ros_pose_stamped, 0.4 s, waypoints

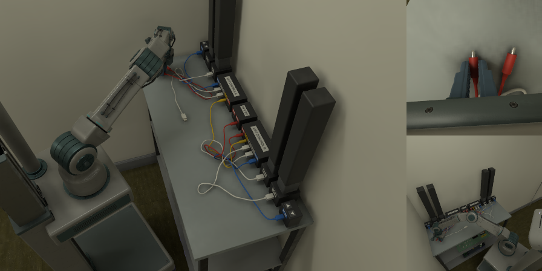R 614 380 18, -6 11 -99, 91 41 -1, 11. Base. Camera -1 -788 1168, 37 50 -78, 81 -59 0
pose: {position: {x: 0.6141, y: 0.3798, z: 0.0182}, orientation: {x: -0.540, y: -0.839, z: -0.031, w: 0.054}}
gripper: {position: 0.0113}
base: {forward: 0.0000, left: 0.0000, turn_left: 0.000}

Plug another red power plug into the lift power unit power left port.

pose: {position: {x: 0.6134, y: 0.3768, z: 0.0380}, orientation: {x: -0.540, y: -0.840, z: -0.031, w: 0.054}}
gripper: {position: 0.0000}
base: {forward: -0.0001, left: 0.0000, turn_left: 0.000}
